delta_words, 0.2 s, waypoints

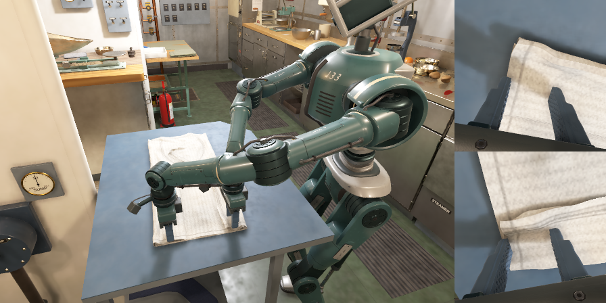R 15 643 643, 0 100 -1, -29 1 96, 44. L -176 642 590, 0 100 1, -29 -1 96, 44. Base. Camera 1490, 0 52 85, 100 0 0

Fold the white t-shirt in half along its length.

R down 3 L down 4 B500500500
